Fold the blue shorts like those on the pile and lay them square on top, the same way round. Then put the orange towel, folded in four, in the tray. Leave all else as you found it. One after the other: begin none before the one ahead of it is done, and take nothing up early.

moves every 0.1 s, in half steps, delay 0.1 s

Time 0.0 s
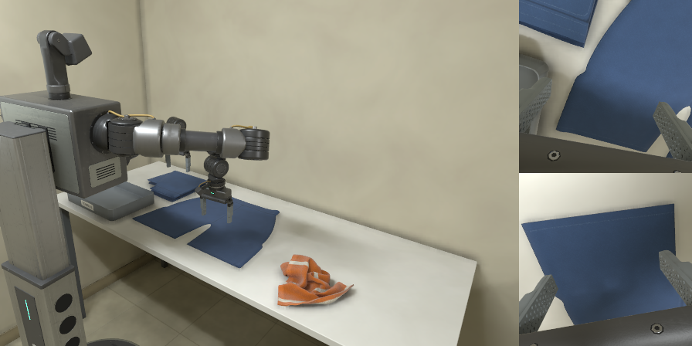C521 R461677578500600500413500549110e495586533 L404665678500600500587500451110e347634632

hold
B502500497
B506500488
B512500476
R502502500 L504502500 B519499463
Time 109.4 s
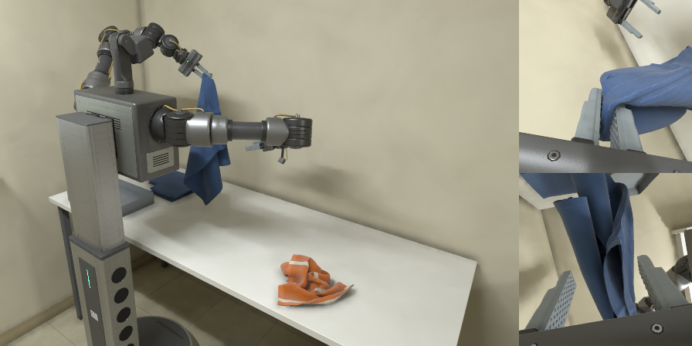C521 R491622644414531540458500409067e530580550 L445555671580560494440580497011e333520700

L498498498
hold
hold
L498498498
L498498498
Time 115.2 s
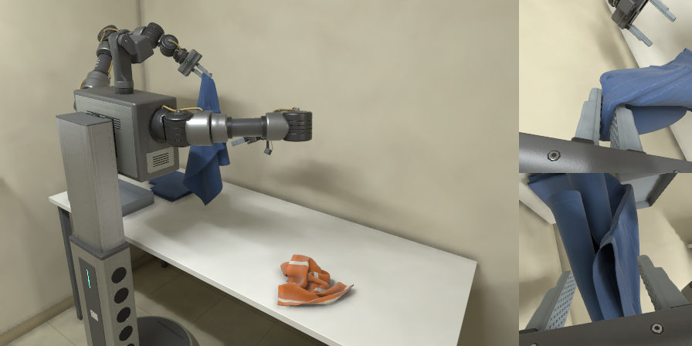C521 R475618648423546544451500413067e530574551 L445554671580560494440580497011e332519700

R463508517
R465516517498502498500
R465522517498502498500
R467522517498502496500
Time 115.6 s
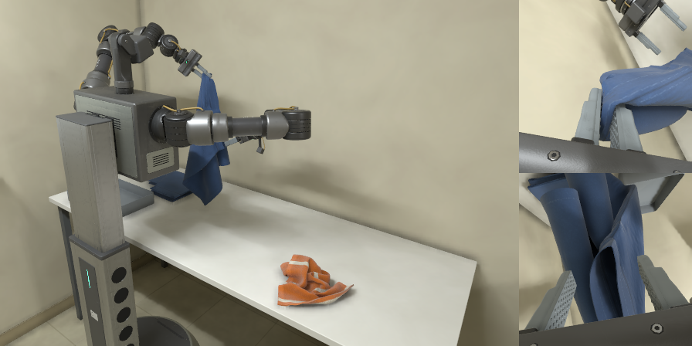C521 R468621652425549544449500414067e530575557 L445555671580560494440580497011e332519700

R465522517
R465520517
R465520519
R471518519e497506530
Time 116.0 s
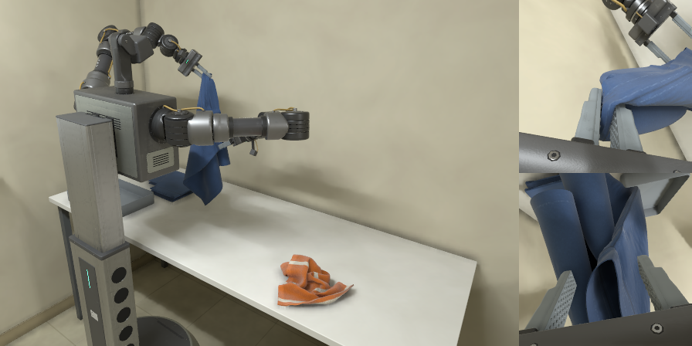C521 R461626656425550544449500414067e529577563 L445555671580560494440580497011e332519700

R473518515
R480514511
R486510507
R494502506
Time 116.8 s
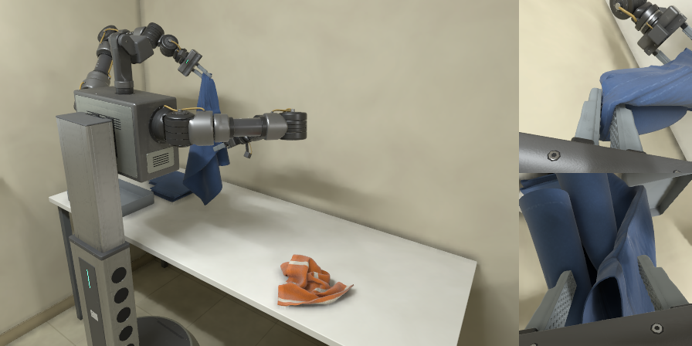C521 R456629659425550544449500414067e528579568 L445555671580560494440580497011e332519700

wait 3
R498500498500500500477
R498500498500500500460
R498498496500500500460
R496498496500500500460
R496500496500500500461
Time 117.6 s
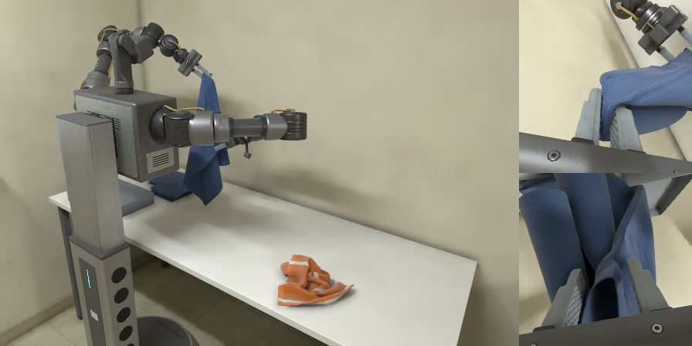C521 R456629658425550544449500414039e528579568 L445555671580560494440580497011e332519700

hold
R500500498
hold
hold
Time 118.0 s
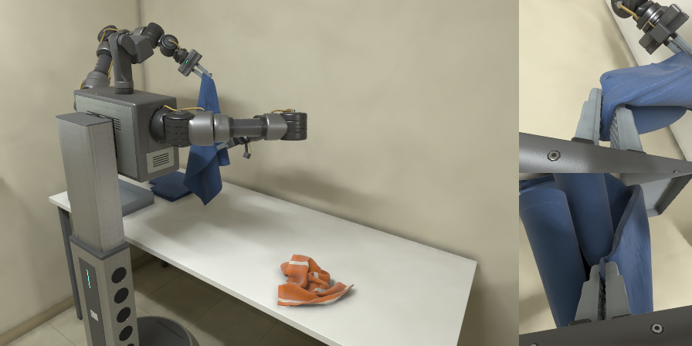C521 R455629658425550544449500414003e528579568 L445555671580560494440580497011e332519700

hold
hold
hold
hold
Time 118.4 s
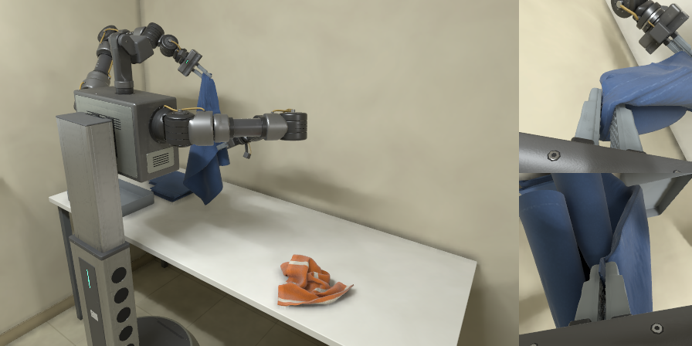C521 R455629658425550544449500414003e528579568 L445555671580560494440580497011e332519700

R504498496500500498500
R510494492500500496500
R517492487500502494500
R521490483500502492500
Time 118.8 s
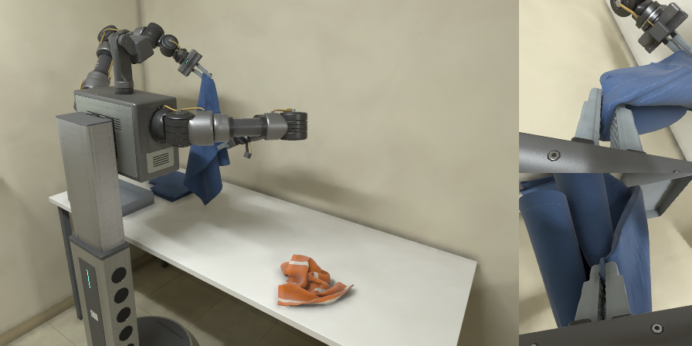C521 R457628657426551544449501414003e529578566 L445555671580560494440580497011e332519700

R527488481500502490500
R529486481500500490500
R531486479500500490500
R529486479500500490500
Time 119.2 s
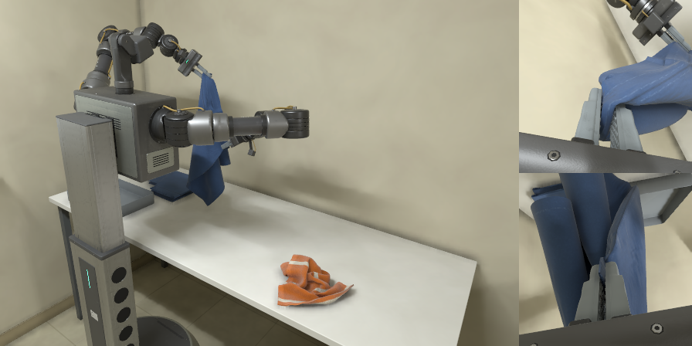C521 R462626653430556545448505415003e529574560 L445554671580560494440580497011e332519700

R529488479500502490500
R525490483498502492500e501478478
R521490487500502494500
R512492490500500494500
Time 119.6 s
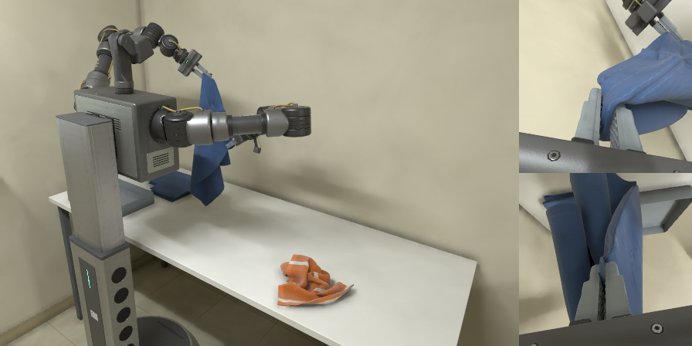C521 R468624649434560546448508415003e529570555 L445555671580560494440580497011e332519700

R506498494
hold
hold
hold
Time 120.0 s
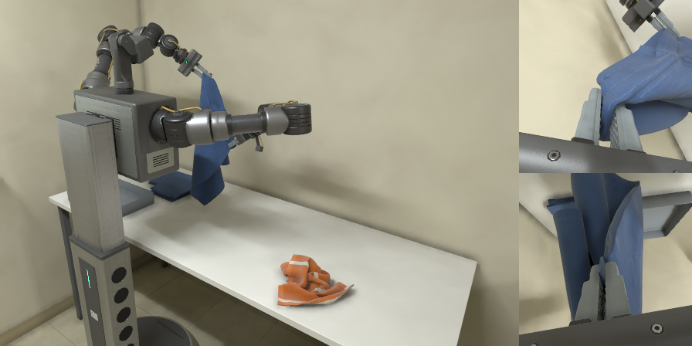C521 R469623648436561546448509415003e529569554 L445555671580560494440580497011e332519700

hold
hold
hold
hold
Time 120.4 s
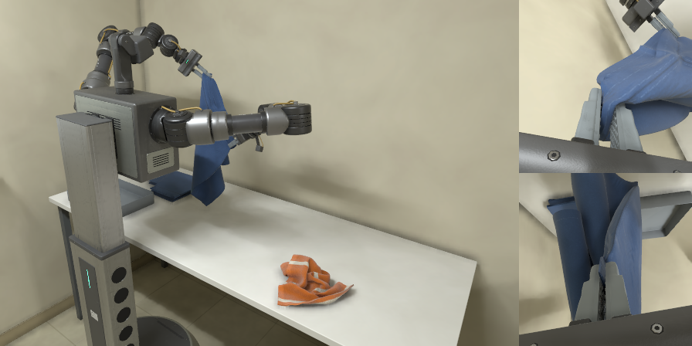C521 R469623648436561546448509415003e529569554 L445555671580560494440580497011e332519700

hold
hold
hold
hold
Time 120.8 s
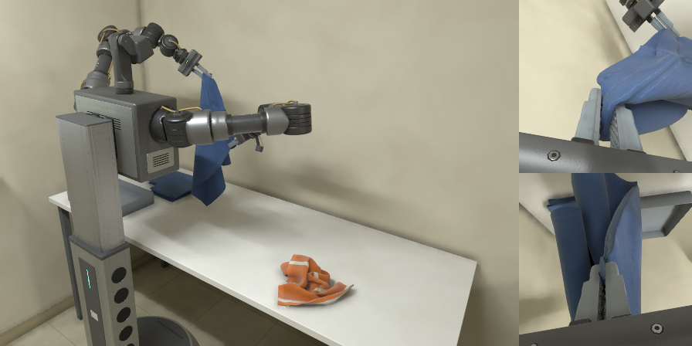C521 R469623648436561546448509415003e529569554 L445555671580560494440580497011e332519700

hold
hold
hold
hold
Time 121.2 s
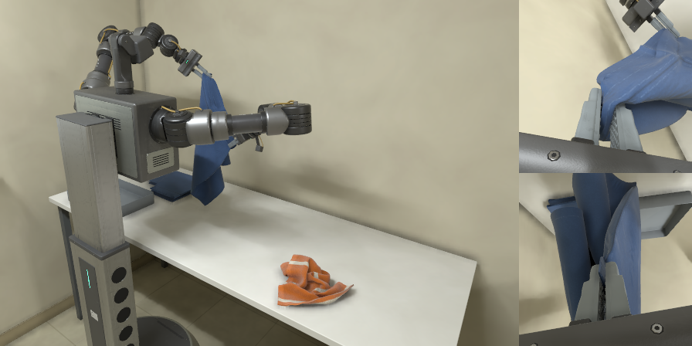C521 R469623648436561546448509415003e529569554 L445555671580560494440580497011e332519700

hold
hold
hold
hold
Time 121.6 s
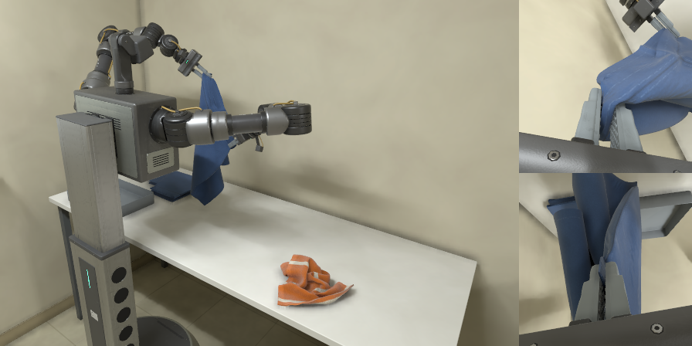C521 R469623648436561546448509415003e529569554 L445555671580560494440580497011e332519700

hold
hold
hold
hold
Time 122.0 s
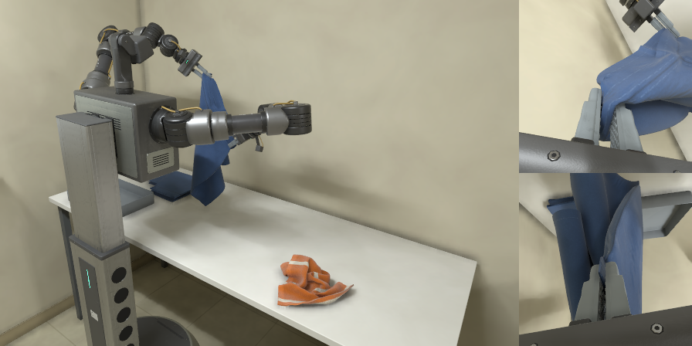C521 R469623648436561546448509415003e529569554 L445555671580560494440580497011e332519700

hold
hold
R508496496500500498500 L498500500500498500500
R518490491500502494500 L498502500500494500500
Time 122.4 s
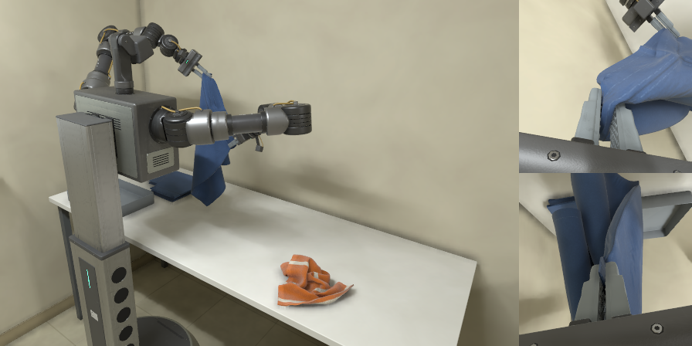C521 R469623648436561546448509415003e529569554 L445555671580560494440580497011e332519700

R529486485500502490500 L500506500500490502500
R535484481501502486500 L500508500498488502500
R541480480503504484500 L498510502500484502500
R543478480503504482500 L498512504500482502500
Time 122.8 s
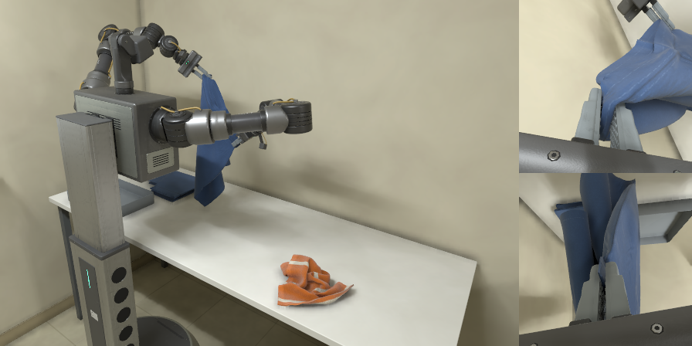C521 R476620645441566547447513416003e529566549 L445556671579561500439579492011e334517698

R543476480501504482500 L498512502500482504500
R543476480501504482500 L498516502498482504500
R541476482501504482500 L498516502500482504500
R539476484501504482500e493472478 L498516502500484502500
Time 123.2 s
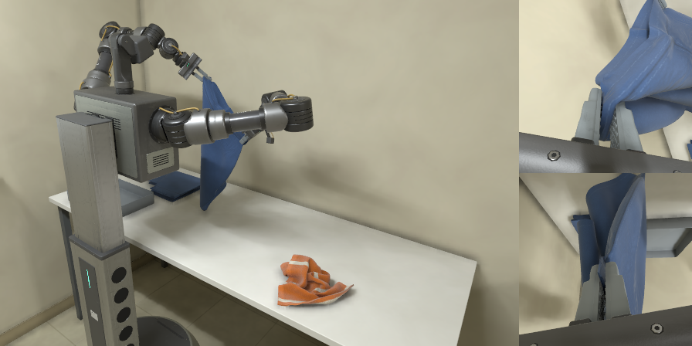C521 R484615641451572550447521418003e528562543 L445559672577563510439577483011e337514695

R535474485501504482500 L498516504500484502500
R531474487501504482500 L498518504498482504500
R529474487501506482500 L498520504498482504500
R531476487503506482500 L498520504498484504500
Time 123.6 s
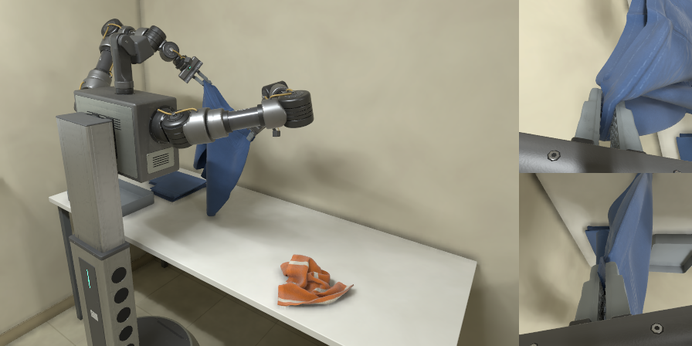C521 R491611638461577551448527419003e527558540 L444563673575564517440576476011e340512692

R530474489503506482500 L498522506498484504500e519486483
R528474491501506482500 L498522506498484502500
R526472491501508482500 L498526508500484502500
R526474493501508484500 L498528508498484504500
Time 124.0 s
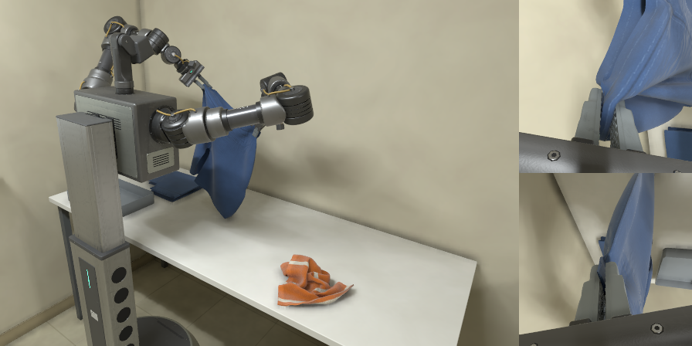C521 R497606636473580553448534422003e526554537 L444567674571566525441574468011e345509689

R526472493503508482500 L500528508498484504500
R524474493503508482500 L502526508498484504500
R522472493501508482500 L500528508498484504500
R522472495501506484500 L500528508498482504500
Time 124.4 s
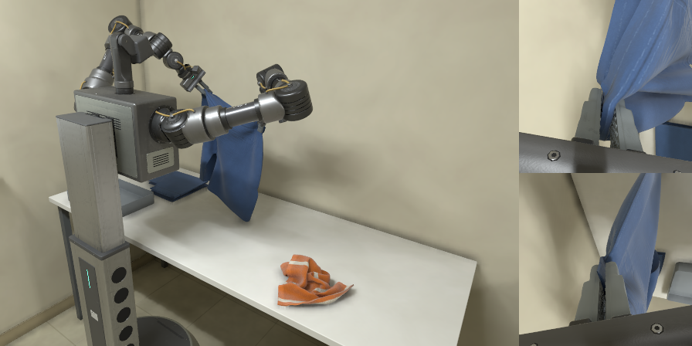C521 R503600634488582555448542426003e524549535 L445574676565569532444572460011e352509686

R520470497503506482500 L498528508498484504500
R518470499503508482500 L500526508498484504500
R518470499503508482500 L500526508498484502500
R518470501503508484500 L500528508496484502500
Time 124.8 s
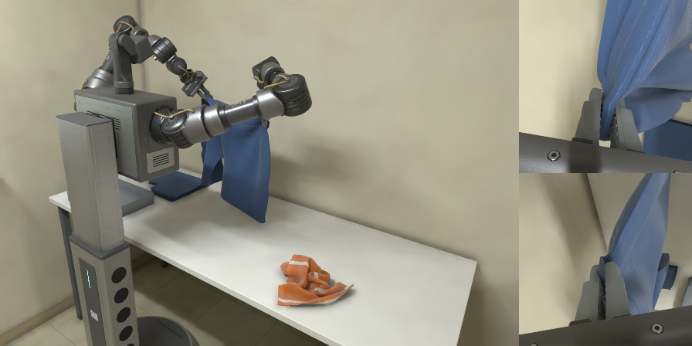C521 R507595633499583556450548428003e523546535 L445579678559571538446570453011e357509684

R520470501505508484500e490476500 L500530510496484504500
R518468503505508484500 L502530510496486504500
R518468503505508482500 L502528510496486504500e526504489
R516470503503508482500 L502528512498484504500
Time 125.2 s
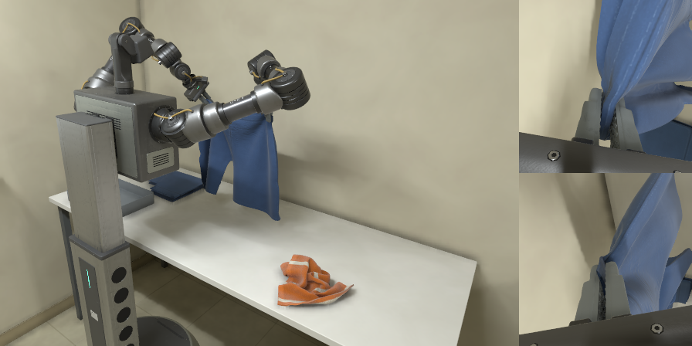C521 R511588633513580558452557433003e520540536 L445586680553574542451567445011e364511682

R516470503503508484500 L500526512498486504500
R514472505503506486500e486470503 L500526510498488502500
R510478504502506490500e486472499 L500520508498490502500
R506484502502504492500e488478498 L498514506498492502500
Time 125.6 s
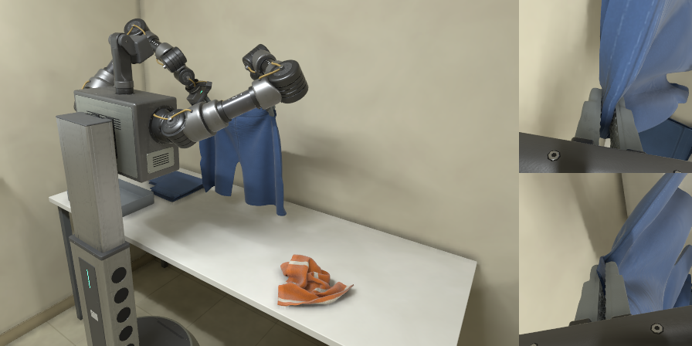C521 R515582634525577558456563436003e518535538 L446592682547575546455565439011e369512681

R504490500 L496506504
hold
hold
R500500498 L498500502
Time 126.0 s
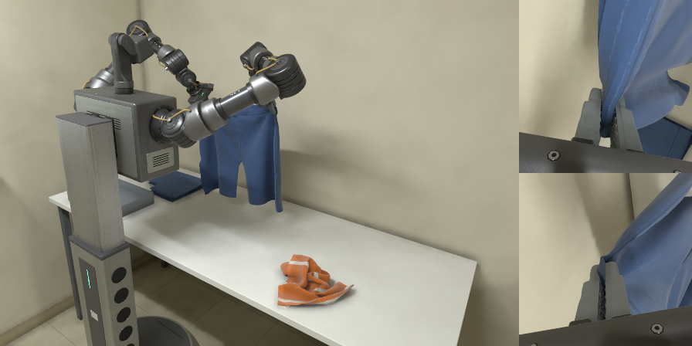C521 R515580635528576558457564437003e517533538 L446593682545576546456564437011e370513681

hold
hold
hold
hold
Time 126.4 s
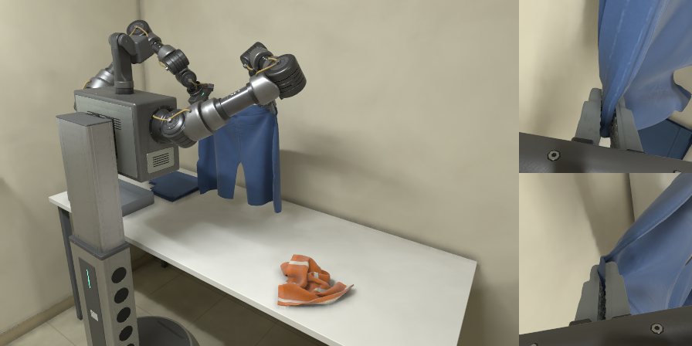C521 R515581635528576558457564437003e517533538 L446593682545576546456564437011e370513681

hold
hold
hold
hold
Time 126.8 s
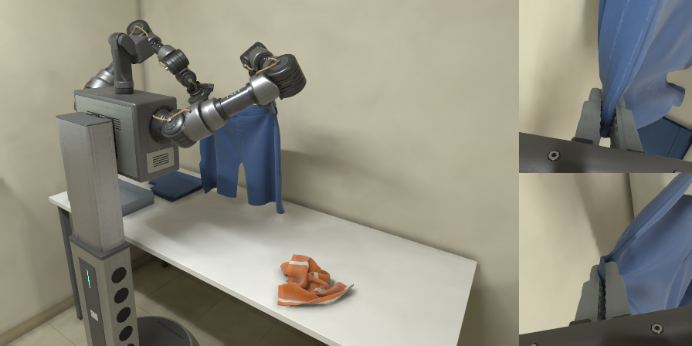C521 R515581635528576559457564437003e517533538 L446593682545576546456564437011e370513681

hold
hold
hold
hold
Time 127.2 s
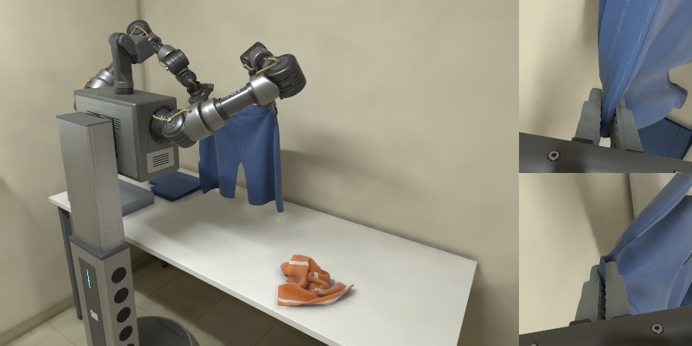C521 R515581635528576558457564437003e517533538 L446593682545576546456564437011e370513681

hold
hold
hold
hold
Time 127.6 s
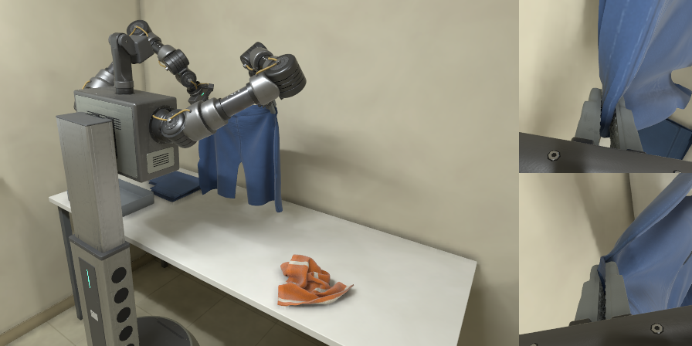C521 R515581635528576559457564437003e517533538 L446593682545576546456564437011e370513681

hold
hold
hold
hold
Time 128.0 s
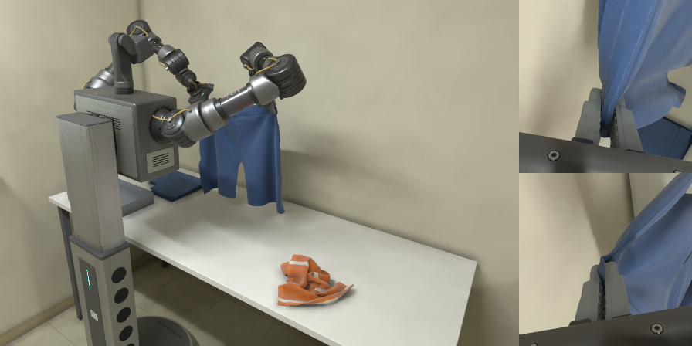C521 R515581635528576558457564437003e517533538 L446593682545576546456564437011e370513681

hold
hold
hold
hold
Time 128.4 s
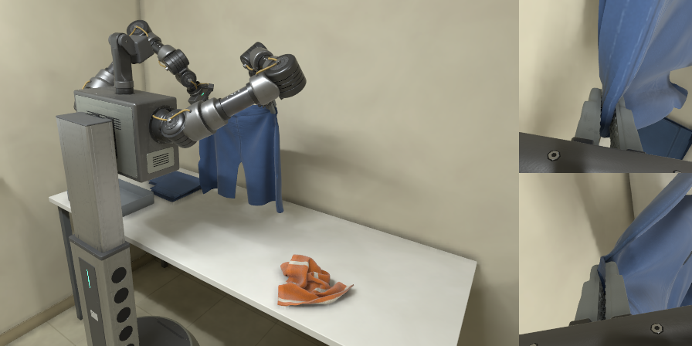C521 R515581635528576558457564437003e517533538 L446593682545576546456564437011e370513681

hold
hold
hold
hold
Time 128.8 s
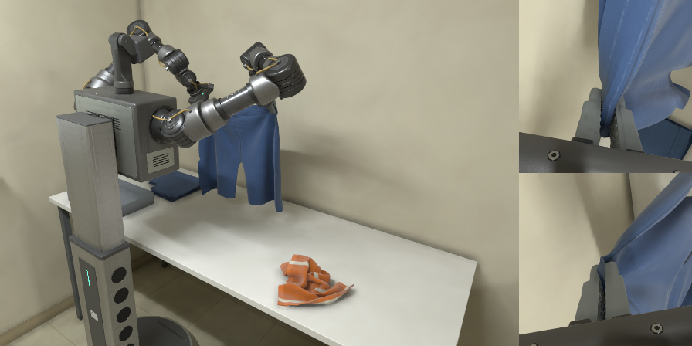C521 R515581635528576559457564437003e517533538 L446593682545576546456564437011e370513681

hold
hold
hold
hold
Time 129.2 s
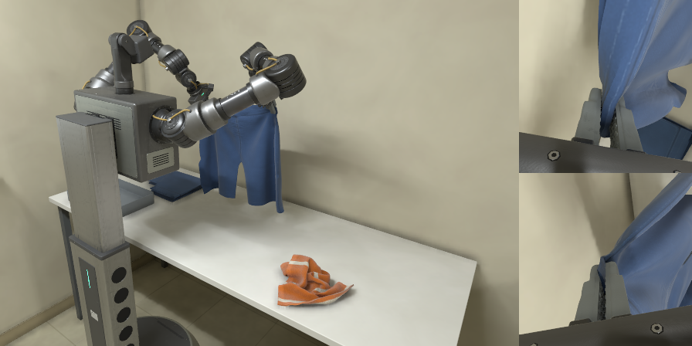C521 R515581635528576558457564437003e517533538 L446593682545576546456564437011e370513681

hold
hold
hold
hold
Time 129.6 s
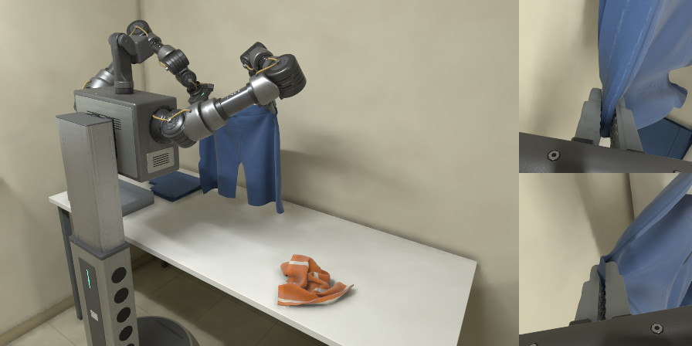C521 R515581635528576558457564437003e517533538 L446593682545576546456564437011e370513681

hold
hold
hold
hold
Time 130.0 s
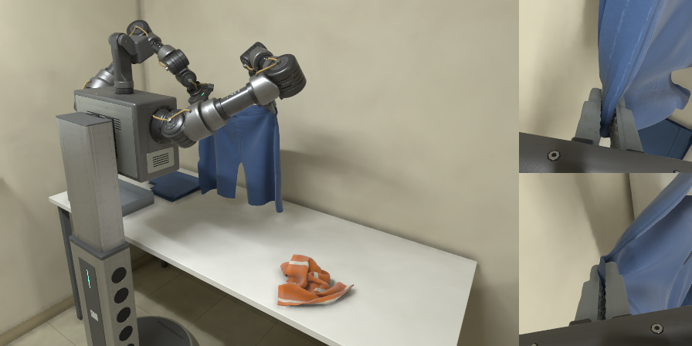C521 R515581635528576558457564437003e517533538 L446593682545576546456564437011e370513681

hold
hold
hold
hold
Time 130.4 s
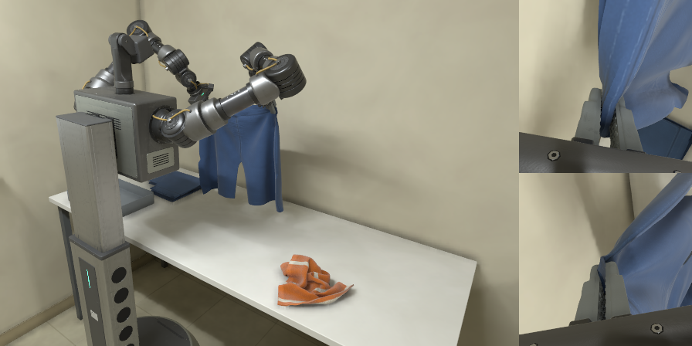C521 R515581635528576558457564437003e517533538 L446593682545576546456564437011e370513681

R500498502 L496498504
R502498506 L498498506 B498500498
R504500510 L500500512 B495500496
R505500514 L501500514500498500500 B492500494
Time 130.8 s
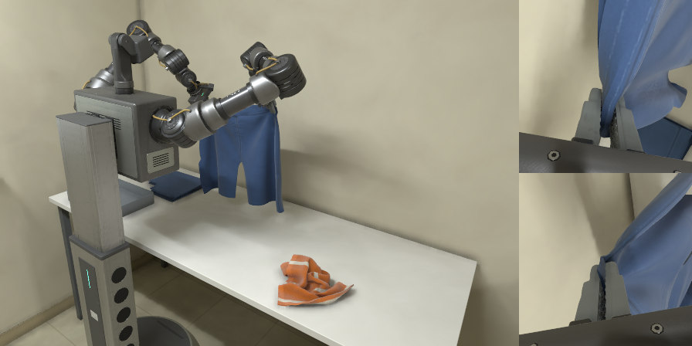C521 R515580635528576558456564437003e517533538 L446593683546576546456564437011e370513681

R507498518502498500500 L501498516 B491500493
R507496524 L501496522502496500500 B489500492
R509498532500498500500 L501498530 B488500491
R510498540500496500500 L501500534500496502500 B486500490
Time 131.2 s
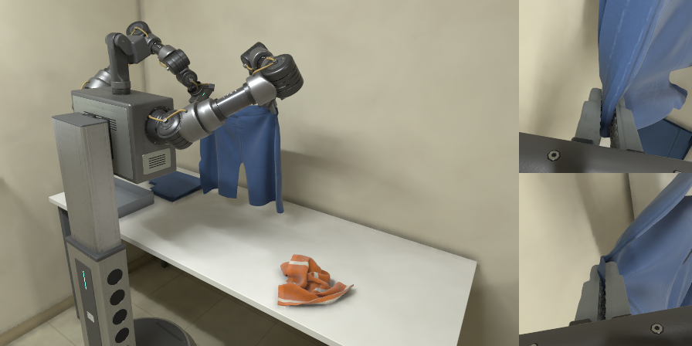C521 R516581633528576558455564438003e514533535 L447593681546576546456564437011e370514680

R510500544 L500500538 B485500489
R510500544502496500500 L500498538500496500500 B484500488
R510498546502496500500 L498498538502496500500 B484500487
R510496548502494500500e496494538 L498498538502494500500 B484500487
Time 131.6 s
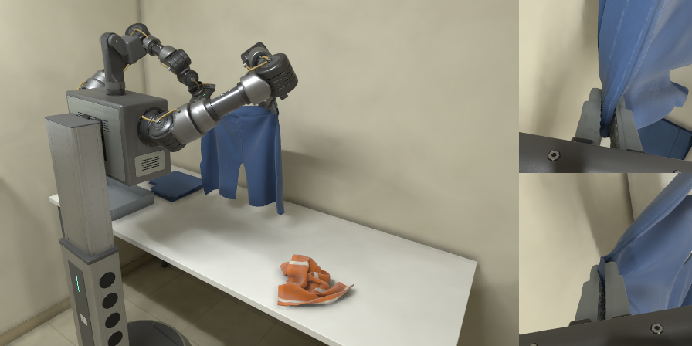C521 R516581632529576558455564438003e508533532 L448593681546576545455564438011e368517678

R512498551 L500498540500494500500 B484500487
R510498550502494498500 L498498542 B484500487
R508500550500494500500 L496500542500496500500 B485500488
R506500548500494500500 L494500538500494500500 B486500488
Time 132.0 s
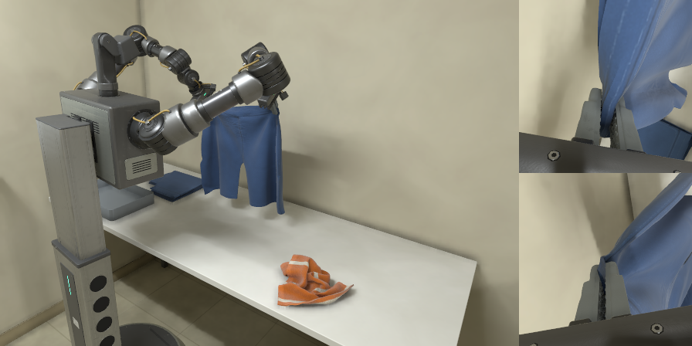C521 R517580631529576558455564438003e504532531 L449593680546576545455564438011e367518676

R506498544 L493498536502494500500e492502508 B487500489
R504500538502496500500 L493498532502496500500e490500508 B489500490
R503500534502496500500 L493498528500496500500e490500508 B491500493
R501498530502496500500 L491500524500496500500 B493500494
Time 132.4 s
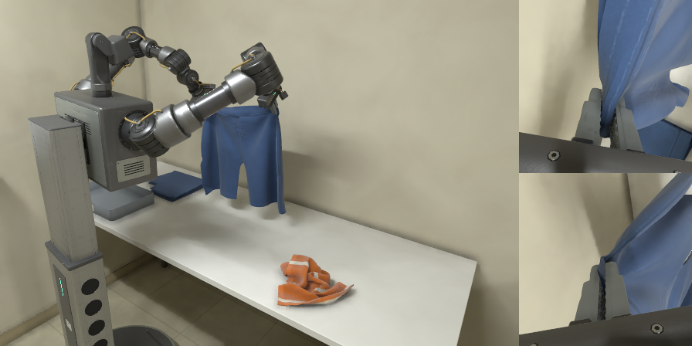C521 R517581632529576558455564438003e499532531 L448593681546576546455564438011e365519674

R499498528 L491502522 B495500495
R497500520500498500500 L489500516500498502500 B497500497
R498500512500498500500 L490500510
R498500508 L492500506500498500500
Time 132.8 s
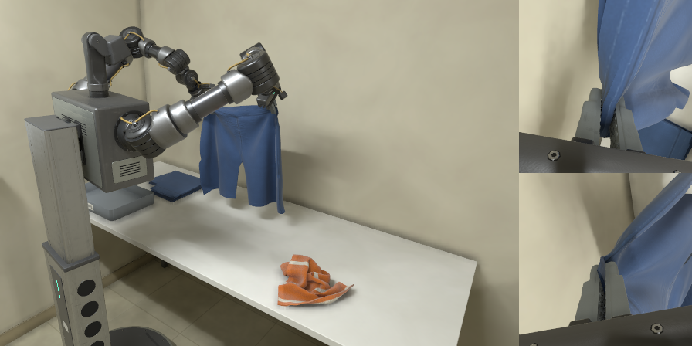C521 R516581634529576558456564437003e496531532 L447593682546576546455564437011e363519674

R498498504502498500500 L492500506
R500498504 L494500504500498500500
L494498502
hold
